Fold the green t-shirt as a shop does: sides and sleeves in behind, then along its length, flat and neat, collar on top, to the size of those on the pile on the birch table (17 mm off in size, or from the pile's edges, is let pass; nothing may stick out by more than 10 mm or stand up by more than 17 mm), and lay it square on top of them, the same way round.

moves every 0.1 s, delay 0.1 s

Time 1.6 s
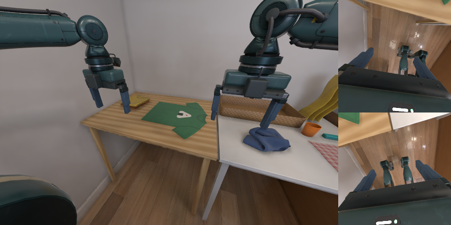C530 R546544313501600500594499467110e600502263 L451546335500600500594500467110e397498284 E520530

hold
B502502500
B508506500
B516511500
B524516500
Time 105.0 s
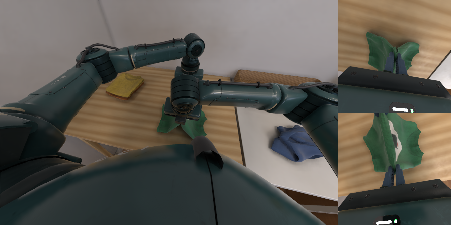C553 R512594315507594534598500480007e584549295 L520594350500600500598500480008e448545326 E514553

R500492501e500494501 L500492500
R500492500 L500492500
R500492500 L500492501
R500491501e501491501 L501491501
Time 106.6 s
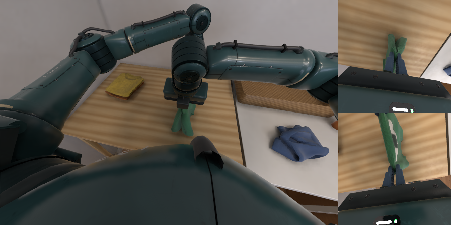C553 R513577317507594534598500480007e584531296 L520576352500600500598500481008e450536327 E514553

R501490503 L501490503501500500500
R501492502 L500492503
R500491503 L500491503
R500492503500499500500 L500492503500499499500
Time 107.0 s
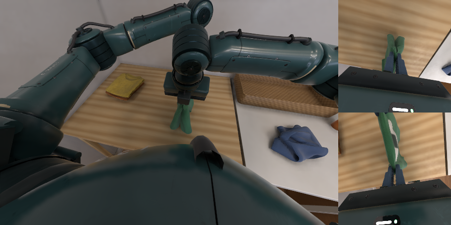C553 R513574318507594534598500480007e584529296 L520573353500600500598500481008e451534327 E514553

R501492504500498499500 L499492504500498498500
R502492505500496498500 L497492506499497498500
R502492505500495497500 L496492507499495498500
R502492505499494497500 L495492507500494497500
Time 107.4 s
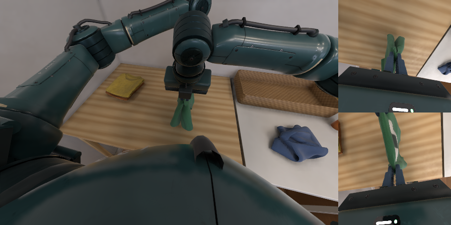C553 R514570320508594534599498485007e584527296 L520570355503600500599497484008e451533327 E514553

R502493505499494496500 L495493507500494496500
R502496503500496497500 L496496504500496497500
hold
hold
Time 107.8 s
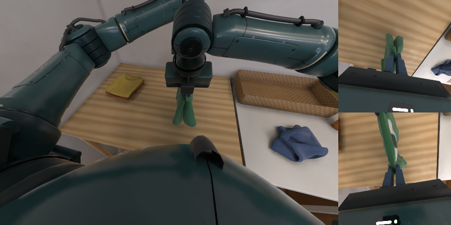C553 R514568322510594534599493491007e584525296 L518567357507600500599493491008e448532327 E514553

R500500500
hold
hold
hold
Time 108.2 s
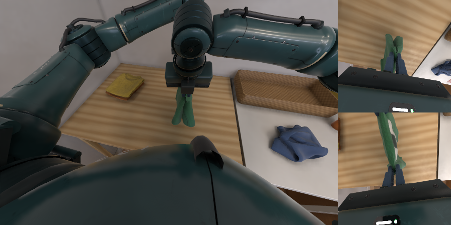C553 R514568322510594534599493491007e584525296 L518568357507600500599493491008e448532327 E514553

hold
hold
hold
hold
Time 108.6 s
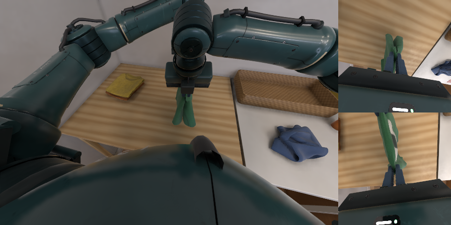C553 R514568322510594534599493491007e584525296 L518568357507600500599493491008e448532327 E514553

hold
hold
hold
hold
hold
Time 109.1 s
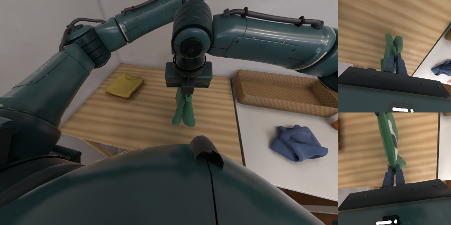C553 R514568322510594534599493491007e584525296 L518568357507600500599493491008e448532327 E514553

hold
R501497504500496498500 L497497504499496497500
R502494508499492496500 L494494508499492495500
R503493509499490495500 L491493510499490494500
R503494509500490494500 L491494509499490494500
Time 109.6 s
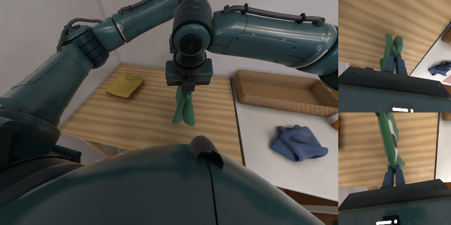C553 R515567324510593534599490497007e584524296 L516566359511599500599489497008e445533327 E514553

R504494509501491494500 L492495508500490494500
R503495508501491494500 L492495508501490494500
R503496508501491494500 L492496507501491495500
R503497508501491494500 L492497507501491495500
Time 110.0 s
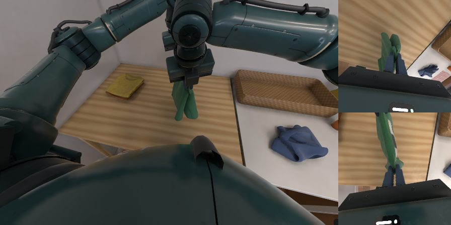C553 R516564328514592536598481511007e583522295 L513564362520598502597480512008e439534327 E514553

R503497508501491495500 L493497507501492495500
R503497508501492495500 L493497506501492495500
R503497508501492495500 L493497505501492495500
R502498508501492495500 L493497506501492495500
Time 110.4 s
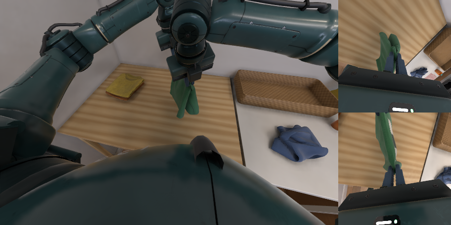C553 R518563331516590540593473524007e583520295 L509563365526596507593473524008e433535326 E514553

R503498508502492495500 L494498506501492495500
R503497508502492495500 L494498505501492495500
R503497508502493495500 L493498505502492495500
R502498508502493496500 L494498504502493495500
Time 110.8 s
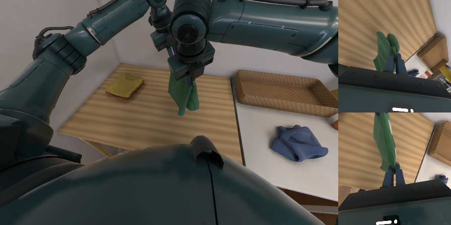C553 R519562335518588544587465534007e583519295 L506562368532594512587465535008e428537325 E514553

R502498508502492496500 L494498504502493495500e486500496
R503498508502492495500 L494498504502492495500
R503499508502493495500 L494498504502492495500
R502499508503493496500 L494499504502493496500
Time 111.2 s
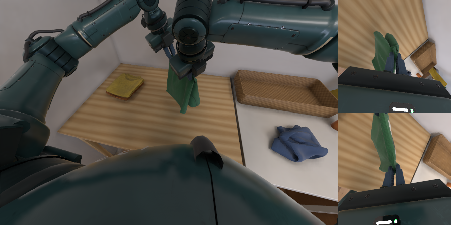C553 R520561338519585549580458543007e583518294 L504561369538591519580458543008e422538323 E514553

R502498508503493496500 L495498504503493496500
R502498507503493496500 L495498503503493496500
R502499508503493496500 L495499503502493496500
R502499508502493496500 L495499503502493496500
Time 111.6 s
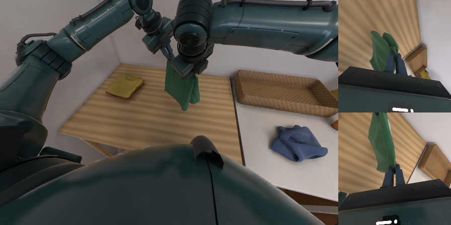C553 R520561342518582554572451549007e584518294 L501560371541587527572451549008e418539321 E514553

R502499507502494496500e502495498 L495499503503493496500
R502499507503494497500 L495499503503494496500
R501499507503494497500 L495499502503494497500
R501499507503494497500 L496499502503494497500
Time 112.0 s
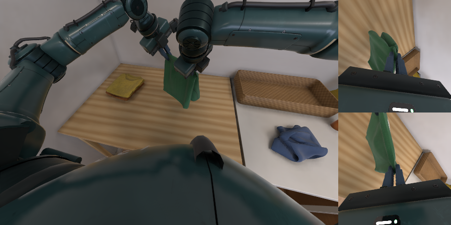C553 R521560345517579559565446554007e585516293 L499560372543583535564445554008e414541319 E514553

R501499506503494497500 L496499502502494497500
R501500506503494497500 L496500502502495497500
R501500506502495497500 L497500502503495497500
R502500506502495497500 L497499502503495498500
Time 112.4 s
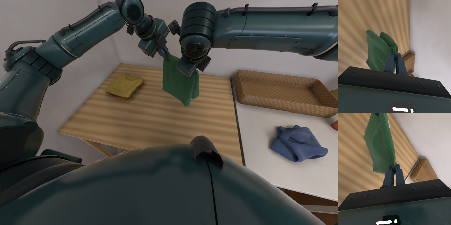C553 R522560348515575564557440557007e586516293 L497560373543580542556440557008e411542318 E514553

R501499506503495498500 L497499501502495498500
R501499505503496498500 L497500501502495498500
R501500505502496498500 L497500501502496498500
R500500505502496498500 L497500501502497498500
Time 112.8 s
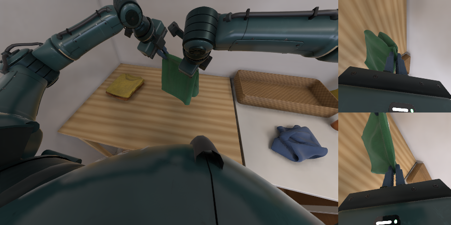C553 R522560351513572568551436558007e587516292 L496560374542577548550436559008e409542317 E514553

R501500504502496499500 L498500501502497498500
R500500503502497499500 L498500501502497498500
R500500502 L499500500501498499500
hold
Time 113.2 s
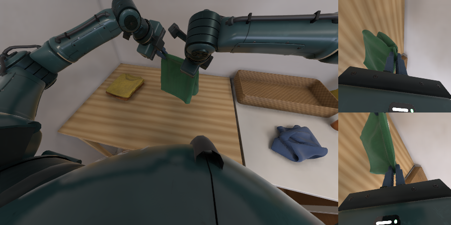C553 R522560353511570570546434559007e589517292 L495560374542574552545433559008e407543316 E514553

L500500500
hold
hold
hold
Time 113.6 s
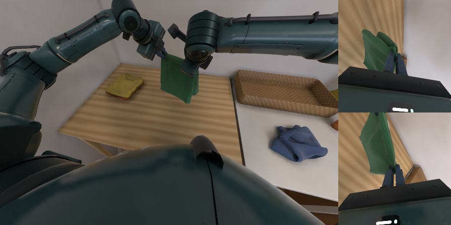C553 R522560353511570571546433559007e589517292 L495560374541574553545433559008e407543315 E514553

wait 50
B500500501
B501500503
B502500505
B502499507
B503499509
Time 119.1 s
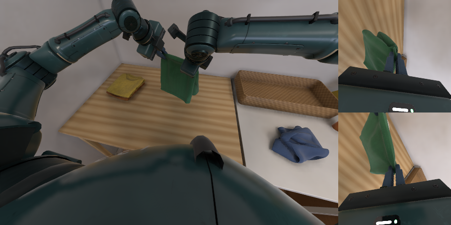C553 R522560353511570571546433559007e589517292 L495560374541574553545433559008e407543316 E514553

B504499511
B505500512
B506500514
B506500515
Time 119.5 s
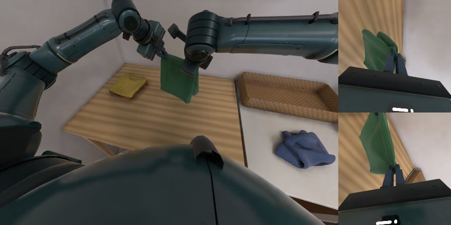C553 R522560353511570571546433559007e588517292 L495560374541574553545433559008e407543315 E514553

B506499516
B506499517
B506499517
B506499517
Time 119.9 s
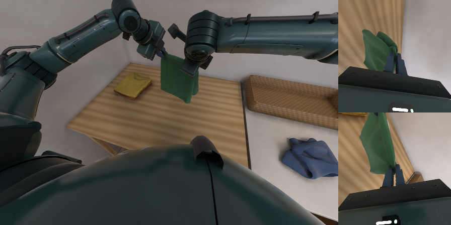C553 R522560353511570571546433559007e588517292 L495560374541574553545433559008e407543316 E514553

B506499516
B506500515
B506500514
R500500500 B505500513
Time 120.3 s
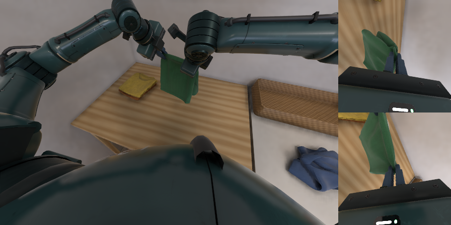C553 R522560353511570571546433559007e588517292 L495560374541574553545433559008e407543315 E514553

B504499512
B504499510
B503500507
B502500505
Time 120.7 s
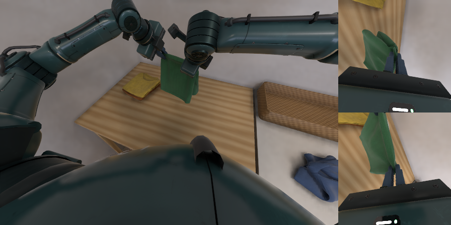C553 R522560353511570571546433559007e589517292 L495560374541574553545433559008e407543316 E514553

hold
hold
hold
hold
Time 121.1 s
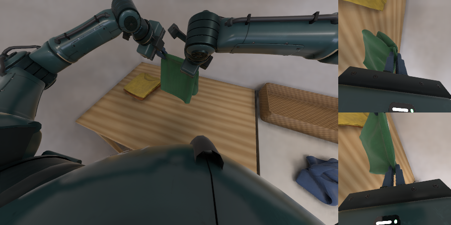C553 R522560353511570571546433559007e589517292 L495560374541574553545433559008e407543316 E514553

hold
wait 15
Le504509501
Le507519501
Le510524501
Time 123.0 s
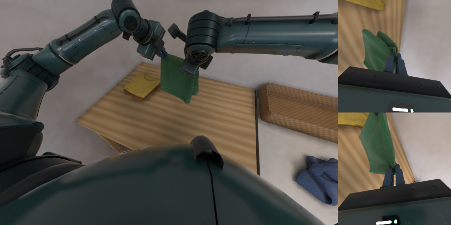C553 R522560353511570571546433559007e589517292 L495560374541574553545433559008e408545316 E514553

Le512525501
Le515526501
Le516526500
Le519525500
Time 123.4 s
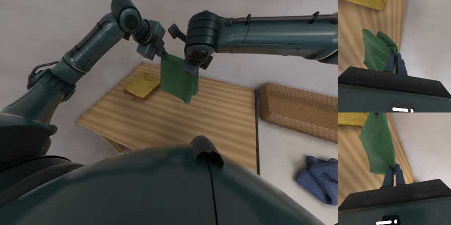C553 R522560353511570571546433559007e589517292 L495560374542574552545433559008e413556316 E514553

Le519524499
Le514516499
hold
hold
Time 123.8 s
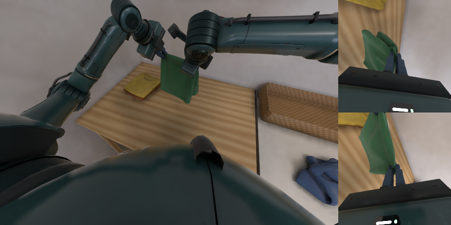C553 R522560353511570571546433559007e589517292 L495560374542574552545433559008e420565316 E514553

hold
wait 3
B500502500
B500508500
B500516500
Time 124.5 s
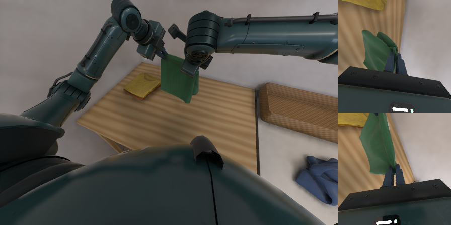C553 R522560353511570571546433559007e589517292 L495560374541574552545433559008e420566316 E514553

B500520500
B500519499
B500512499
B501505504
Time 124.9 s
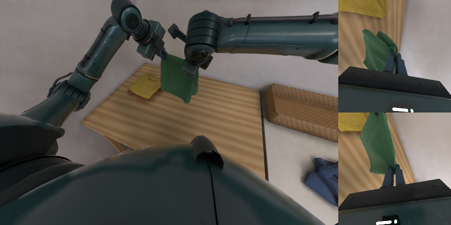C553 R522560353511570571546433559007e590517292 L495560374542574552545433559008e421565316 E514553

B504504518
B508507535
B511511547
B511512547
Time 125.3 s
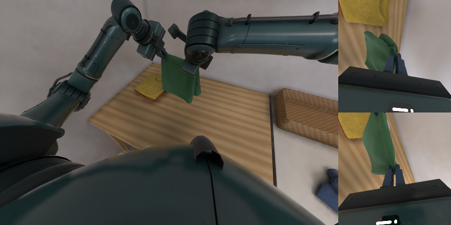C553 R522560353511570571546433559007e590517290 L495560374541574553545433559008e422566317 E514553

B508509537
B504505519
L501499499
hold
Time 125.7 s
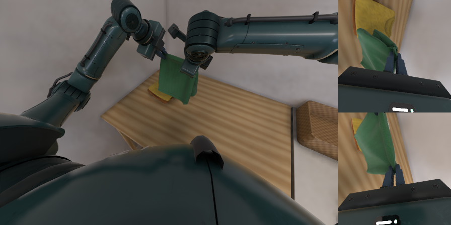C553 R522560353511570571546433559007e589517292 L495560374542574552545433559008e421566316 E514553

hold
hold
hold
hold
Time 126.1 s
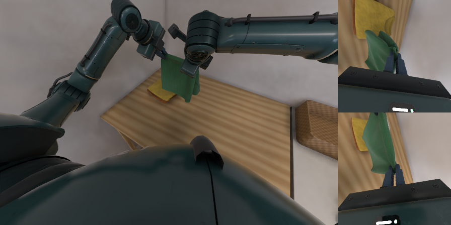C553 R522560353511570571546433559007e589517292 L495560374542574552545433559008e420566316 E514553

hold
hold
hold
hold
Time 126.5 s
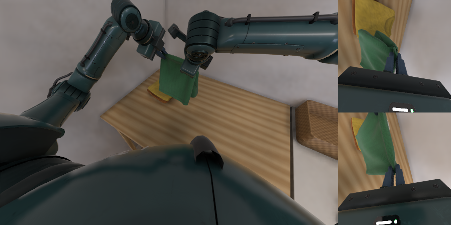C553 R522560353511570571546433559007e589517292 L495560374542574552545433559008e420565316 E514553

hold
hold
hold
hold
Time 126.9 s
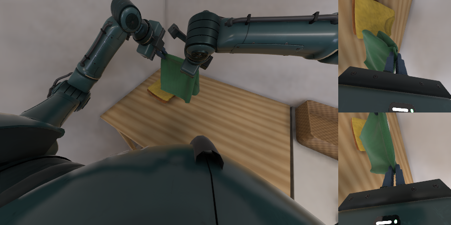C553 R522560353511570571546433559007e589517292 L495560374542574552545433559008e420565316 E514553

hold
hold
hold
hold
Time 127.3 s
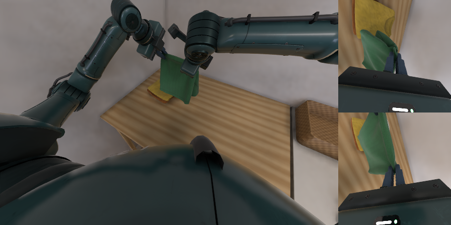C553 R522560353511570571546433559007e589517292 L495560374542574552545433559008e420566316 E514553

hold
hold
hold
hold
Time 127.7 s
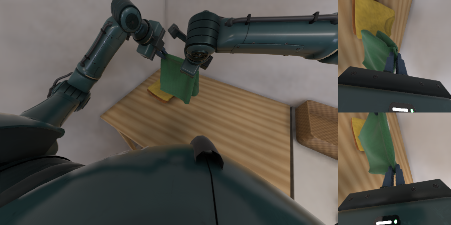C553 R522560353511570571546433559007e589517292 L495560374542574552545433559008e420566316 E514553

hold
hold
hold
hold
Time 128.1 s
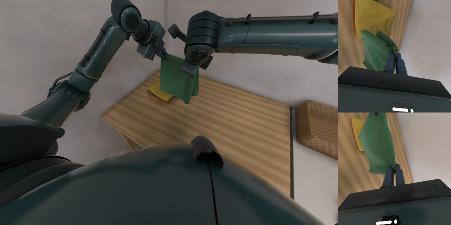C553 R522560353511570571546433559007e589517292 L495560374542574552545433559008e420566316 E514553

hold
R500500503 L499500503
R500500505 L499500507501500500500
R499500507500500499500 L499500509
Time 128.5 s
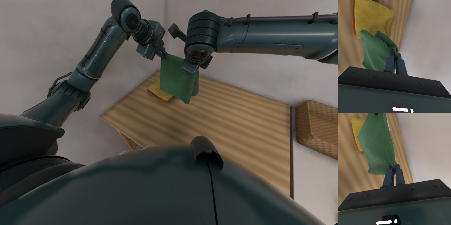C553 R522560354511570571546433559007e588517292 L495560375542574553545433559008e420565316 E514553

R499500509 L499500509
R499500510501500499500 L499500509501500499500
R499500510 L499500510
R498500511501501500500 L499500512
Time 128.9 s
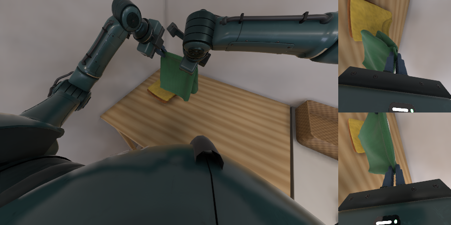C553 R522560357512569571545432558007e587517293 L494560379542573554545432558008e421565316 E514553

R499500512 L499500513501500499500
R499500513501500499500 L499501513
R499500513 L498500513501500499500
R499500514501500499500 L499500514502501499500
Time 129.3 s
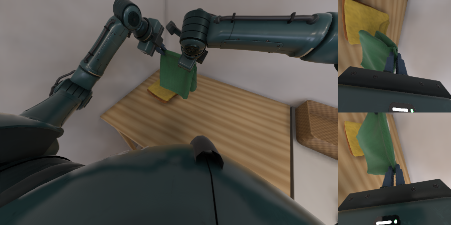C553 R521560363513568572545431557007e584518294 L494560385543572554544431557008e422565317 E514553

R499501514502500499500 L500500515
R499501515 L499500515501500499500
R499501515501501499500 L499501515501500499500
R499501515501501499500 L499501516501500499500
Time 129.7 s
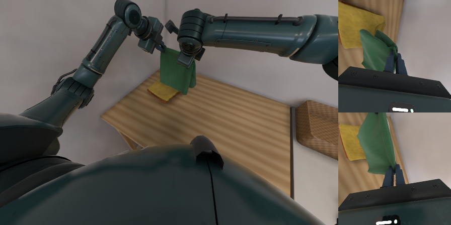C553 R521560369514567573544430556007e581519295 L493560391544571555544429556008e423564318 E514553

R500501516502500499500 L500501517502500499500
R501500516502500499500 L500501516502500499500
R500501516502500499500e490500503 L501501516502500499500
R500501516502500498500 L501501516502500498500
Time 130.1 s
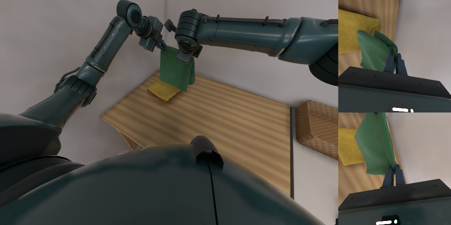C553 R520561376516565574544428554007e577521297 L493561398546569556543428554008e426563319 E514553

R501501516 L501502516
R501501516501500499500 L501501516502500499500
R501501516502500499500 L501501516502500499500
R502502515502500498500 L501501516502500498500
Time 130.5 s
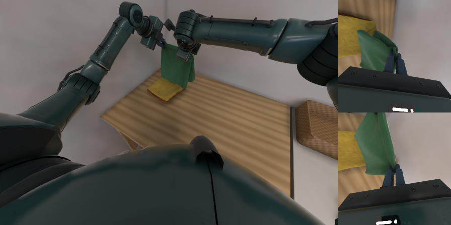C553 R521561384517563575542426552007e573522298 L494561406547567558542425552007e429562320 E514553

R503502515502500498500 L502501515502500498500
R503501514502500499500 L503502515
R503501514502500499500 L503502515502500499500
R503502514502500499500 L503502513502500498500
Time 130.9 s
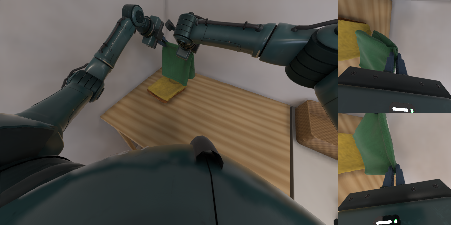C553 R522562390519561577541424550007e569524299 L495562413549564559540424550007e433560322 E514553

R502503513502500499500 L502503513502499498500
R503503513502500498500 L502503513
R503503512502500498500 L503503512502500499500
R504504512 L503503512502500498500
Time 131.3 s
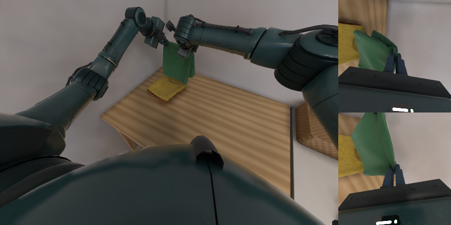C553 R523564396520558579539421548007e566526300 L496563418550562561539422548007e437559323 E514553

R504504512502500499500 L503505512502500498500
R503504511502500499500 L503505511502500499500
R503504510502500498500 L502504510502499499500
R503505509 L503503510
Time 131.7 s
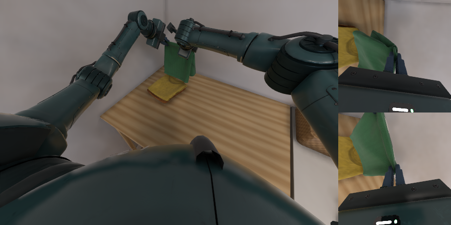C553 R524565401521556580538420546007e562529300 L497565423551559562537419546007e440558323 E514553

R502505509501500499500 L503504509501500499500
R503504508502500499500 L503504508502500498500
R503503507 L503505508
R503504507501500499500 L503504507501500499500
